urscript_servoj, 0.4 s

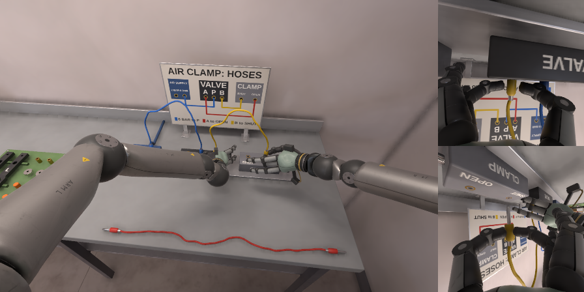R joints 71 46 -105 86 1 4 -15, 696 -115 139, 58 66 -47, -75 66 -1, 9, tips 0 -16 130, 23 77 145, 0 11 131, -23 78 145. L joints 73 12 -120 67 -16 -57 46, 756 81 64, 86 12 -49, -14 99 0, 22, tips 0 22 128, 23 -83 142, 0 -18 131, -23 -82 142. Torso joints 873. Base. Camera 138 6 741, 70 7 -71, 10 -100 0
servoj([1.2341, 0.8050, -1.8361, 1.4956, 0.0106, 0.0644, -0.2664]) # right
rq_move(236) # right
set_thumb([0.000, -0.016, 0.130]) # right
set_index([0.023, 0.077, 0.145]) # right
set_middle([0.000, 0.011, 0.131]) # right
set_ring([-0.023, 0.078, 0.145]) # right
servoj([1.2754, 0.2014, -2.0943, 1.1775, -0.2752, -0.9870, 0.7990]) # left
rq_move(210) # left
set_thumb([0.000, 0.022, 0.128]) # left
set_index([0.023, -0.083, 0.142]) # left
set_middle([0.000, -0.018, 0.131]) # left
set_ring([-0.023, -0.082, 0.142]) # left
set_torso([0.873])
set_base([0.000, 0.000, 0.0000])

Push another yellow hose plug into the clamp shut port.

rq_move(255) # right
set_thumb([0.000, -0.006, 0.124]) # right
set_index([0.023, 0.078, 0.145]) # right
set_middle([0.000, -0.006, 0.118]) # right
servoj([1.2797, 0.2113, -2.0889, 1.2056, -0.2814, -1.0050, 0.8008]) # left
rq_move(195) # left
set_thumb([0.000, 0.025, 0.129]) # left
set_index([0.023, -0.101, 0.131]) # left
set_middle([0.000, -0.022, 0.131]) # left
set_ring([-0.023, -0.102, 0.130]) # left
set_base([0.000, 0.000, -0.0005])
